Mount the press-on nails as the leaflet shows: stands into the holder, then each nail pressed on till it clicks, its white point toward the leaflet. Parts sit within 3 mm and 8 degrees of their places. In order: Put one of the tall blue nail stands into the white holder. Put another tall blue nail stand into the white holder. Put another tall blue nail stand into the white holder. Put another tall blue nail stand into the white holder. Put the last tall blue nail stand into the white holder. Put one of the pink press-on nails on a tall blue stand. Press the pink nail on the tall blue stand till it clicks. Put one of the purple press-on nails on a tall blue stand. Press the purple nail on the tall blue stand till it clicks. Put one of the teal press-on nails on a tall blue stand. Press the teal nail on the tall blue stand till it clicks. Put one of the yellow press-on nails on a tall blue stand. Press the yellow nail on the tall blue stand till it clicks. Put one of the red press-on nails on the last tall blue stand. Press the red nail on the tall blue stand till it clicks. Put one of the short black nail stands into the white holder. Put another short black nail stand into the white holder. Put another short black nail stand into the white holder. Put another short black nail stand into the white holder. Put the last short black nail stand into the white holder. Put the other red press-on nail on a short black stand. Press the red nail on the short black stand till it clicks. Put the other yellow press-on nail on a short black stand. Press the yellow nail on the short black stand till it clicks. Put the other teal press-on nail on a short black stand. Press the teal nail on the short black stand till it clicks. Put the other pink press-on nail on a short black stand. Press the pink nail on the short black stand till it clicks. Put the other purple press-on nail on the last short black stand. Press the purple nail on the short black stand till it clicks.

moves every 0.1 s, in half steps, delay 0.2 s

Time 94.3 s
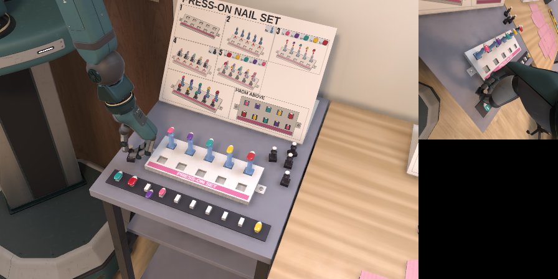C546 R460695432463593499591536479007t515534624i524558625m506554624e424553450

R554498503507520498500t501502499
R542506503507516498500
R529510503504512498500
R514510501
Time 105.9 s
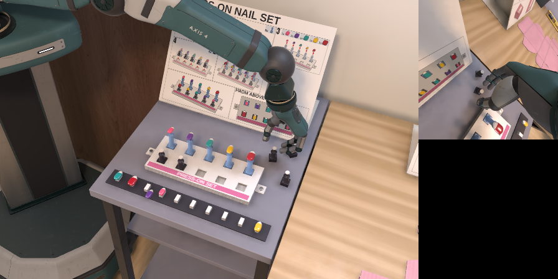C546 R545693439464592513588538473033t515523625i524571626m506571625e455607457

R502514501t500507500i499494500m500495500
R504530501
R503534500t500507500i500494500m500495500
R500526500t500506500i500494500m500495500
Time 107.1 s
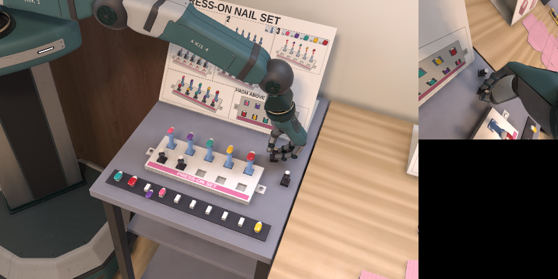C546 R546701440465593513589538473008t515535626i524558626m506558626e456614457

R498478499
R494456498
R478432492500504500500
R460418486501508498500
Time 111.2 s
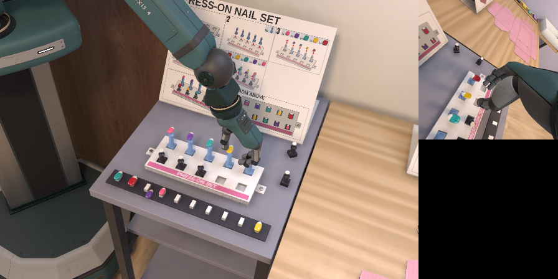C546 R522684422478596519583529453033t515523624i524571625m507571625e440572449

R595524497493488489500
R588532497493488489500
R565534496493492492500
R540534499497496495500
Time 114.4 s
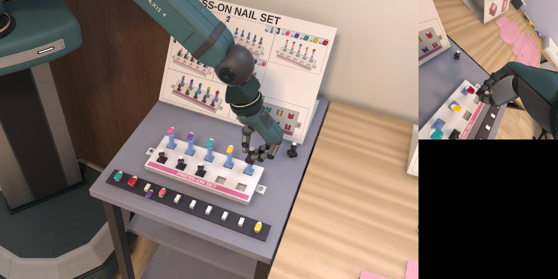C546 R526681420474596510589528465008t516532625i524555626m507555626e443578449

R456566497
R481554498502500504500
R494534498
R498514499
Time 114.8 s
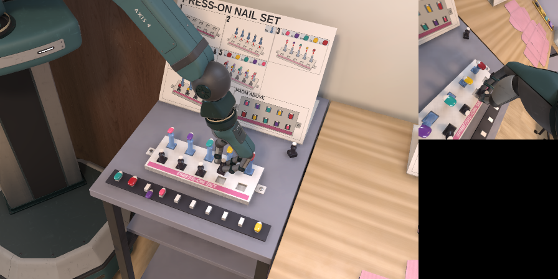C546 R513692419467594511587535466008t516532625i524555626m507555626e441575447

R498504499
hold
hold
hold
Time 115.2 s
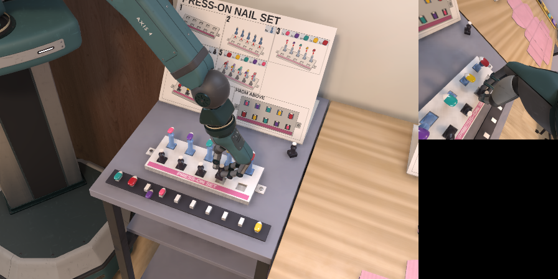C546 R513695419466593512587536466008t516532625i524555626m507555626e443578447

R500506503497494497500
R500514503494488495500t499505499
R500516503
R500514503
R500512500
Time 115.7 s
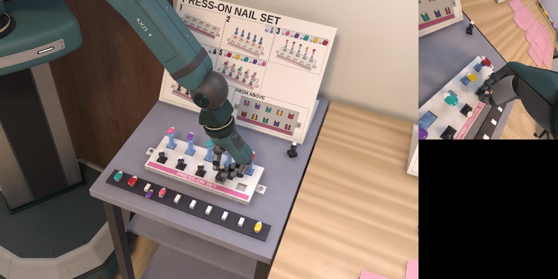C546 R513697419467594508589533469008t515532625i524555626m507555626e443578447

R500510500
R499508502500500500500
hold
hold
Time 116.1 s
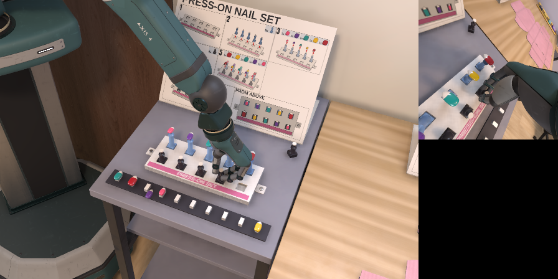C546 R513699419468594507589533470008t515532625i524555626m507555626e443580446

hold
R502498501t500504499i500499500
Rt500501500m500499500
R500496500t500499500i500501500m500501500
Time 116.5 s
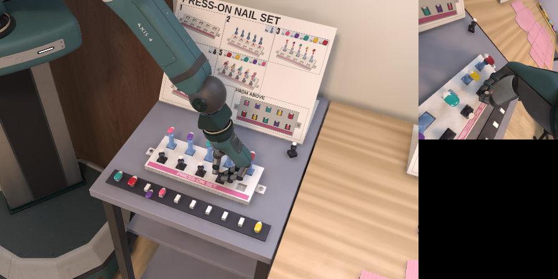C546 R513699419468594507590533470008t515532625i524555626m507555626e443580446

R500494500t500497500i500503500m500504500
R500478500t500495500i500505500m500506500
R502460501500498500500t500488499i500516499m500517499
R512444507498494499500t500493499i500513499m500513499
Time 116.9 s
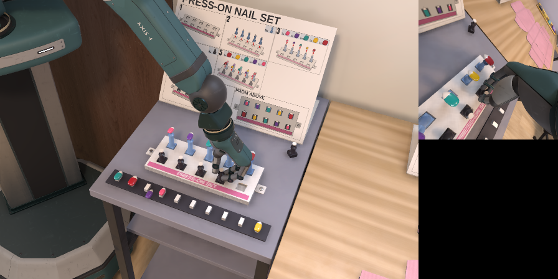C546 R513698419468594507590533470010t515531625i524556626m507556626e443579447

R526436516496486499500
R546444529494476498500m499502500
R561464539491470498500
R571482542490466497500m500499500
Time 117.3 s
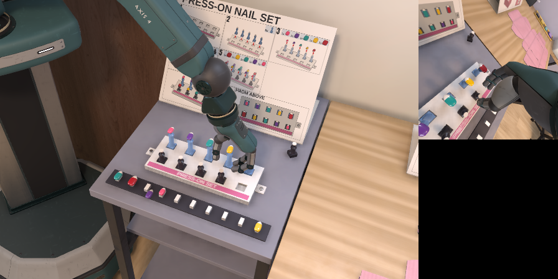C546 R516687421468595504591532474033t515522624i524570625m507571625e441574449

R573494544488464496500t500501500
R572504545489466494500
R570510547489466494500
R570516544489466494500
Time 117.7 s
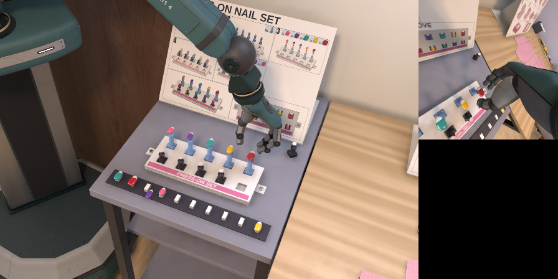C546 R530682429471595490596528496033t515523624i524571625m507571625e445578455

R570522544489468494500
R567526544489470494500
R561530539489472494500
R547532531491478495500
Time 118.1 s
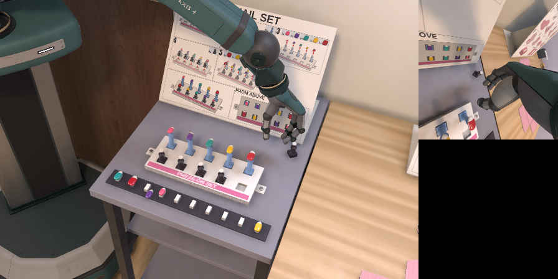C546 R546686438479595475595526518032t515523624i524571625m507570625e452590460

R530528520495486496500
R517518511
R506510505500498497500
hold
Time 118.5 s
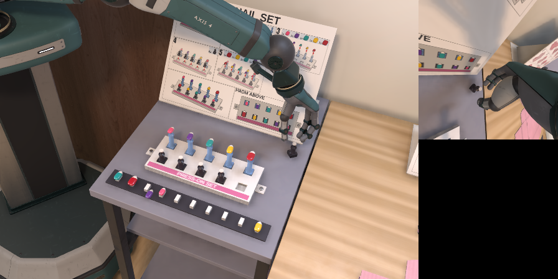C546 R557692444486593467592525532032t515523624i524571625m507570625e456606463

hold
R498500499500500500500
hold
R501502498t500504500i500496500m500495500
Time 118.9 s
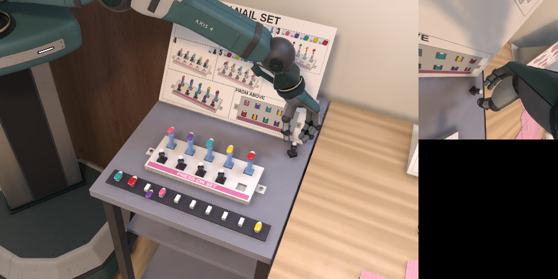C546 R557693445487593466592524532032t515523624i524571625m507570625e456608463

R504514498
R504530498t500504500i500496500m500495500
R501532498t500503500i500496500m500495500
R501526498t500503500i500496500m500495500
R500516500t500503500i500496500m500495500
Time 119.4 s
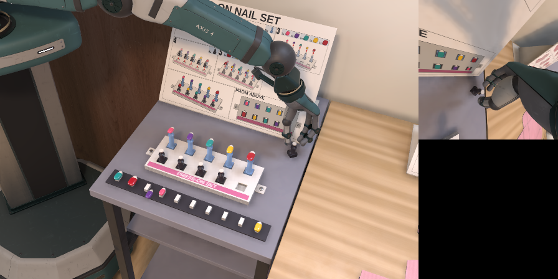C546 R558696444487593466592524532024t515527624i524567625m507566625e457612463

R500510500t500504500i500496500m500495500
Ri500496500m500495500
Rt500504500i500496500m500495500
Rt500504500i500496500m500495500
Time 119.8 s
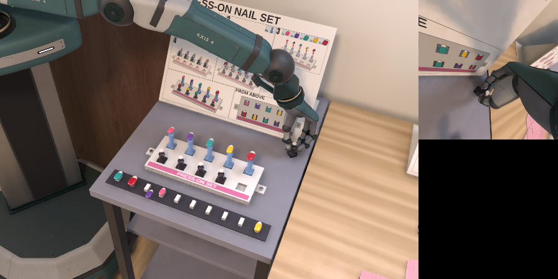C546 R558701444487593466592524532016t515530624i524562625m507560625e457616463

Rt500502500i500496500m500494500
Rt500499500i500496500m500500499
R498496499i500495500
R497480497i500497500
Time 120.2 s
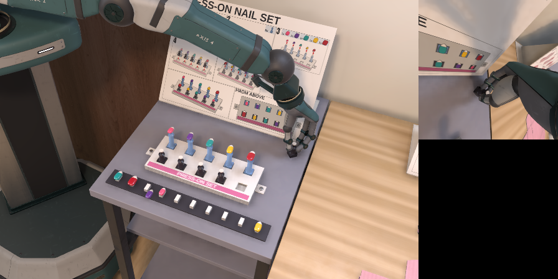C546 R558701444487593466592524532009t515533625i524558625m507555626e457616463

R493460492502504501500t500505499i499500500m499496500
R481442479506512502500i499501499
R465438467507520503500
R454442458511526506500i500499499
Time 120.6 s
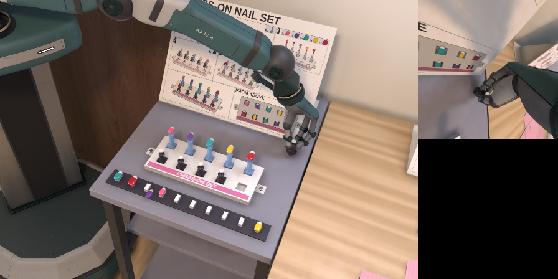C546 R558696444487593467592524531009t515531625i524555626m507555625e457611463

R451452452512530507500m500498499
R449462448512532507500
R446470446512534507500
R446480446512534507500
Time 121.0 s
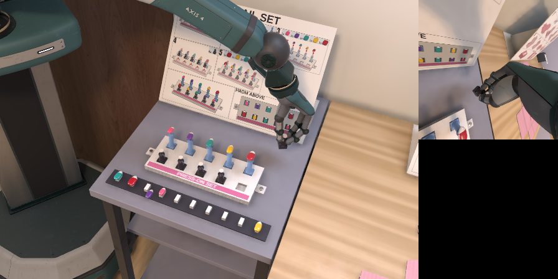C546 R548685436478595476595526516007t515533624i524557625m506553626e453594459

R446490443511534509500
R446504443511534509500
R446516446511534506500
R451540452509530505500
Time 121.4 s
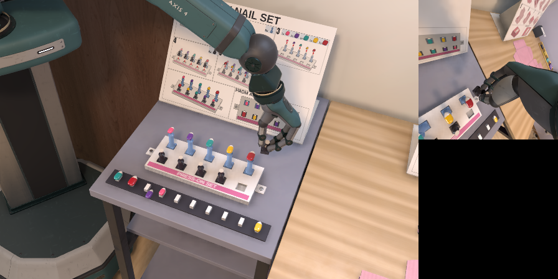C546 R537680425469595492595530493007t515533624i524557625m506553626e448585452

R460556460506524505500
R476558475505516504500
R489548488
R495530496500502500500
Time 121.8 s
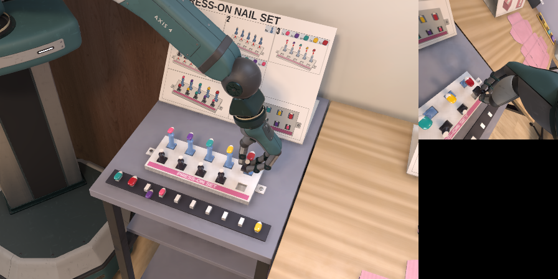C546 R526688415465593505590535474007t515533624i524557625m506553626e446586446

R500512497
R500504497
hold
hold
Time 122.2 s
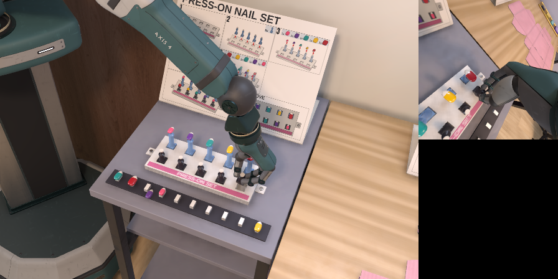C546 R525695414465593508589536472007t515533624i524557625m506553626e447590445

hold
R500498500497496497500
R498498499495492493500
R498498499493490492500
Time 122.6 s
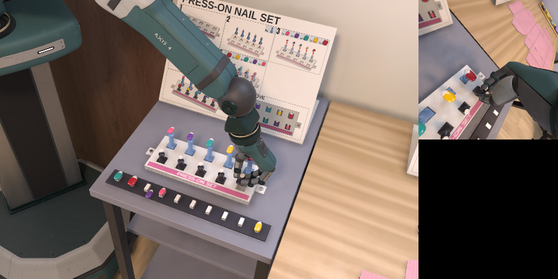C546 R525695413465593507589536472007t515533624i524557625m506553626e447590445

R497498497493490492500
R497498497492490494500
R497498497492490494500
R498498499492490494500
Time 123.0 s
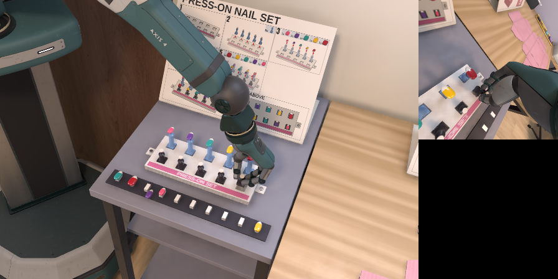C546 R524695413470595500593530477007t515533624i524557625m506553626e446587445

R498500499492492494500
R498504499
R500508500498498499500
R500514500
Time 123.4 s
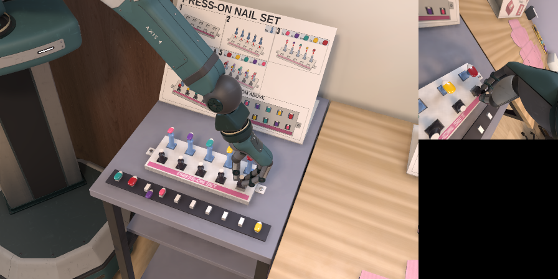C546 R524695412475596493595524482007t515533624i524557625m506553626e445584446

R500514500
R500512500
R500506500
R500502500
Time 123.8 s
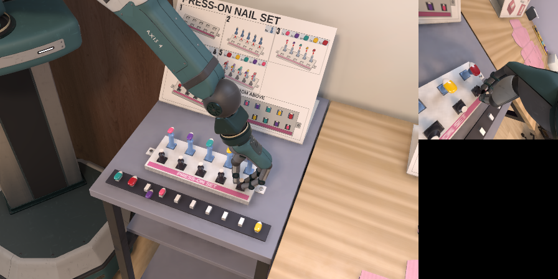C546 R524698412475596493596524482006t515533624i524557625m506553626e445585445

hold
hold
R502500504
R502502507500498500500
R504502508
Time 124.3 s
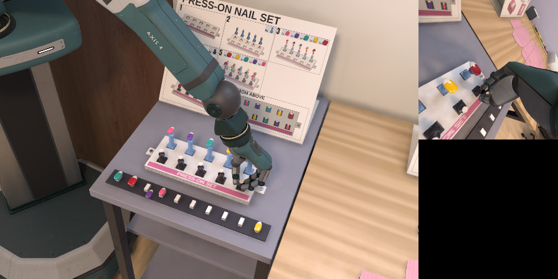C546 R524698412475596493596524482006t515533624i524557625m506553626e446586445

R504502508
hold
hold
hold
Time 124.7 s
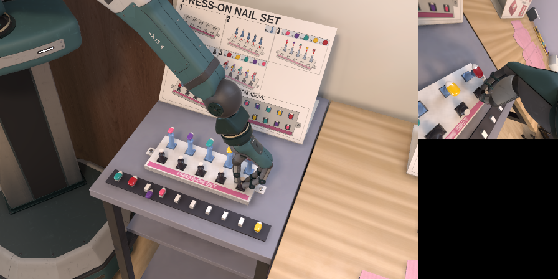C546 R525699414475596493596524483006t515533624i524557625m506552625e446586446

hold
hold
R502500501
hold
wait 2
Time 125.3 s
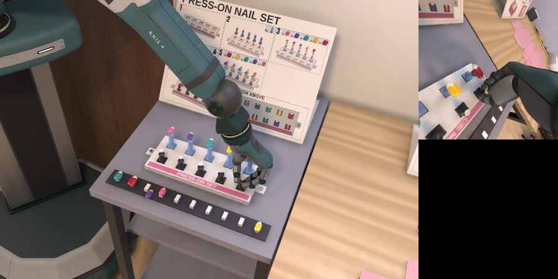C546 R525699414475596493596524483006t515533624i524557625m506552625e446586446

Rt500501500i500499500
Rt500501500i500499500
R499498502t500498500i500502500m500502500
R499494502t500496500i500505500m500505500
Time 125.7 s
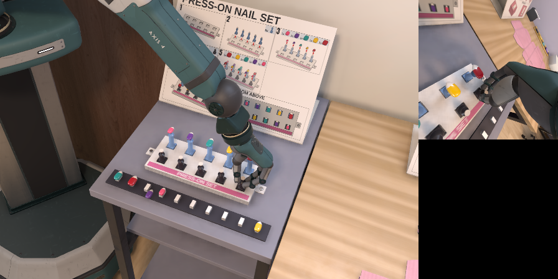C546 R525699414475596493596524483007t515533625i524557625m506552625e446586446

R502478501t500489500i501511500m500516500
R497464500i500512500m500517500
R472458500500504497500t500495500
R445462501499510494500i499504500
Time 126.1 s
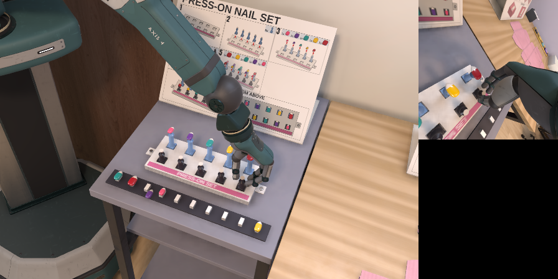C546 R525695414475597493596524483022t515526625i525564625m506562625e446585446

R419476504502514491500m500501500
R405492503500518490500
R398502502502520488500
R398506502500520490500
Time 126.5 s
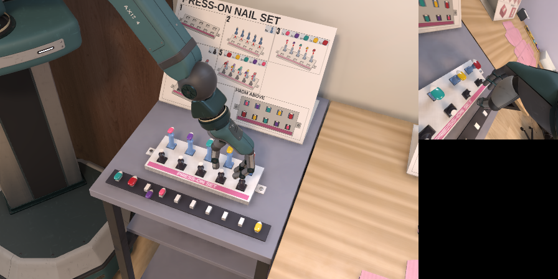C546 R512689415480598495595518476032t515523625i524570625m506570625e439572447

R396512501502520491500
R398514502502522491500
R398518502502522488500
R398520502500522490500
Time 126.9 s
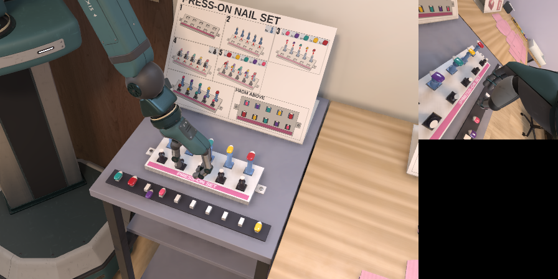C546 R490691416488599498592510461032t515523625i524570625m506570625e430561447

R401522502500522490500
R406526501500520490500
R428524500501516493500
R452522499501512496500
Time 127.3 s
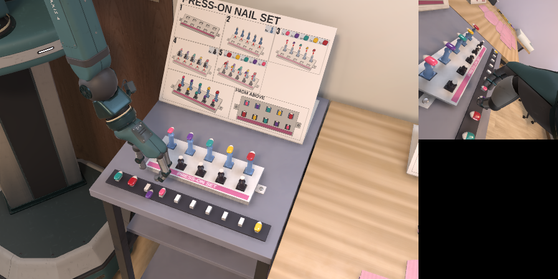C546 R469695417497600500584503447032t515523625i524570625m506570625e424557444

R473516499
R488508498500502500500
R497504497
hold
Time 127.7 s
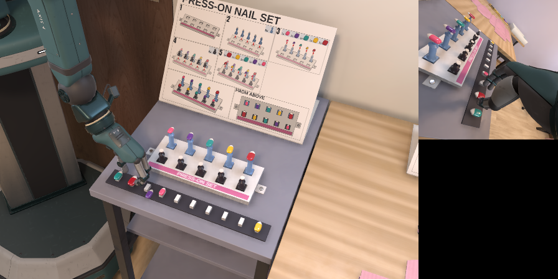C546 R460699417500600500580500440032t515523625i524570625m506570625e424559440

hold
hold
R500512500t500506500i500495500m500495500
R500524500
R500522500t500506500i500495500m500495500
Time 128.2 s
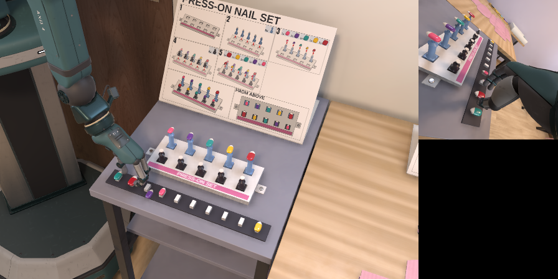C546 R460699417500600500580500440032t515523625i524570625m506570625e424560439

R500514500t500505500i500495500m500495500
Rt500505500i500495500m500495500
Rt500505500i500495500m500495500
Rt500505500i500495500m500495500
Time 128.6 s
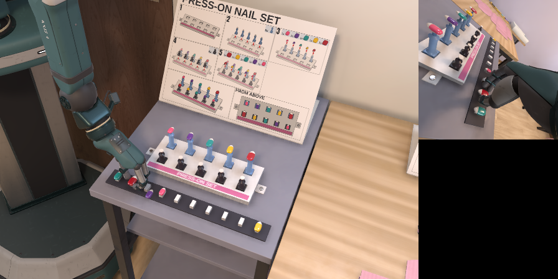C546 R460704417500600500580500440019t515530625i524565625m506564625e426563437

Rt499500500i500495500m501500500
Rt500504498i500499499m500499499
Rt500505498m500499499
Rm500498499
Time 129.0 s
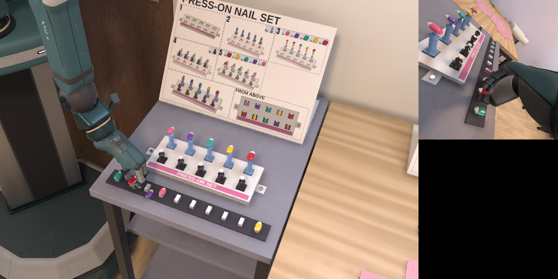C546 R460704417500600500580500440013t516532625i524560626m506560626e426563437

R500496500i499499500
R503482503i499498500
R510466510500496500500
R526456529498488499500
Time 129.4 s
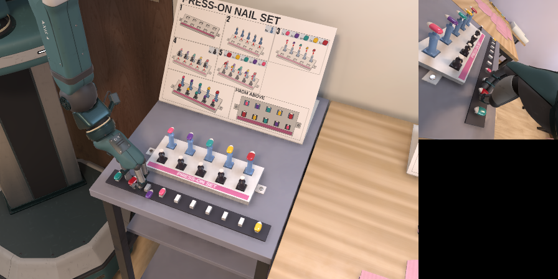C546 R460703417500600500580500440013t515533624i524561625m507561625e426563437

R545452547497480500500
R556458558499476502500
R558468562499478502500
R546484551500482500500
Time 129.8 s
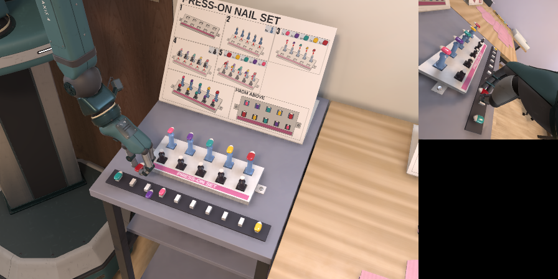C546 R466695422500600499585500447012t515533624i524560626m507561625e424556445

R534498538500488500500
R518504522500494500500
R508504509
hold
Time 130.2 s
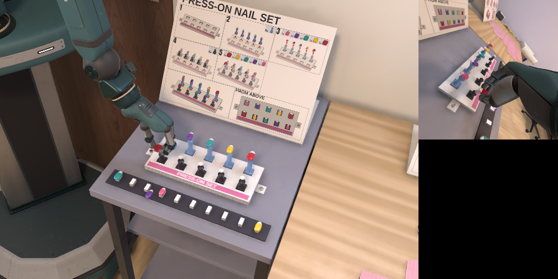C546 R475691433499600498591500459012t515533624i524560626m507561625e425554452

R500502503500500500500
hold
R500500500
hold
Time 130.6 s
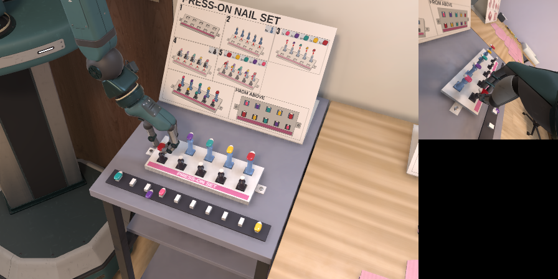C546 R476692434499600498592500460012t515533624i524560626m507561625e426554453

hold
R498506499501502498500
R497512500504506498500
R497514500504506498500
R497514500
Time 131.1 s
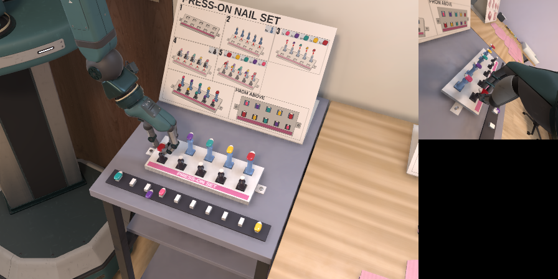C546 R476692434500600499591500459012t515533624i524560626m507561625e426555453

hold
hold
R500500500
hold
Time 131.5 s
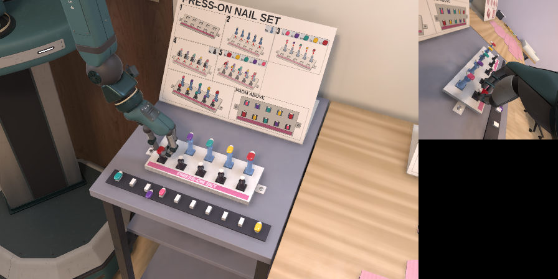C546 R476695434501600500590500457012t515533624i524560626m507561625e428557452

Rt501503499
Rt500501500i500499500m500499500
Rt500499500i500501500m500501500
Rt500497500i500503500m500503500
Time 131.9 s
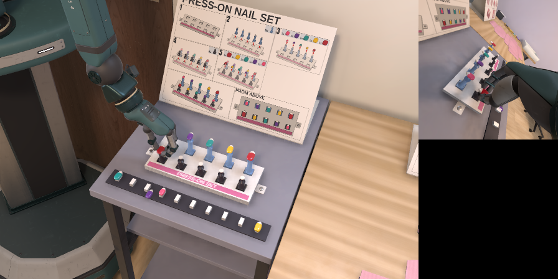C546 R476695434501600500590500457013t516533624i524560626m507561625e428557452

hold
hold
Ri500501500
R500498500
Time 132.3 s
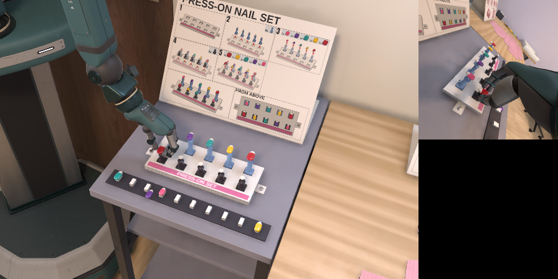C546 R476695434500600500590500457018t516530624i524563626m507564625e428557452

R500496500
R500492500
R500488500
R503486500t499500500
R507486501
